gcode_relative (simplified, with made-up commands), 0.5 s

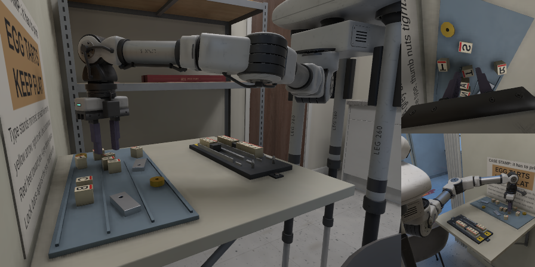R 855 -93 52, 0 0 -100, -91 -41 0, 35. Base. Camera 913 515 194, -45 -87 -20, -88 47 -2

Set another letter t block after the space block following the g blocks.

G91 G1 X1.0 Y0.1 Z-14.4 A0.0 B0.0 C0.3 S17.1
